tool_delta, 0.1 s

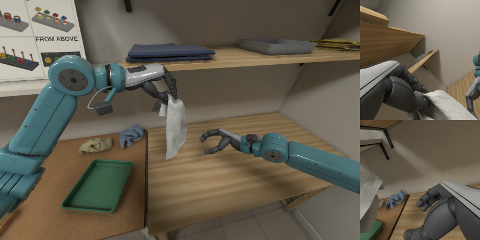R 102 381 322, -86 50 -9, -8 4 100, 52, tips 15 14 125, 21 80 126, 4 80 126. L -23 165 329, 54 78 31, -69 62 -38, 0, tips 15 -37 125, 22 -50 126, 5 -50 126. Base. Head -12 38. Camera 633, 0 62 79, 100 0 0

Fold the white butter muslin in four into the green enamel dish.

R499502513508512495499t500500500i501500500m500500500 L499499498500506507500t504467484i495523488m500512493 B500500500 E499500
